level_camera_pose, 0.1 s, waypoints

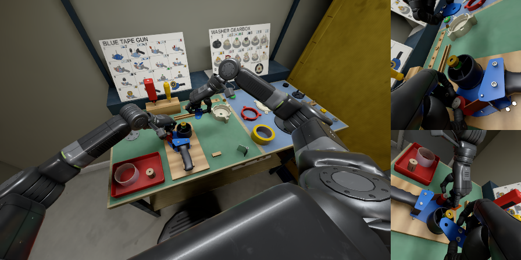R 16 421 434, -1 100 0, -100 -1 -6, 18, tips 17 23 106, 17 69 108, 6 45 64, -10 42 58, -22 41 52. L -130 516 390, 0 100 1, -60 1 -80, 14, tips 18 -27 107, 18 -67 107, 7 -45 66, -10 -42 58, -22 -41 53. Base. Head -22 51. Camera 577, 0 78 63, 100 0 0
R504605358499600500400499494018t500500500i500500500m500500500r500500500l500500500 L468629347500600501440501420014t500500500i500500500m500500500r500500500l500500500 B500500500 E500500

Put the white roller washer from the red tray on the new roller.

R504605358499600500400499494014t500501499i501495499r500499501 L468623347500600501440500420014i500500501r500501502l500501501
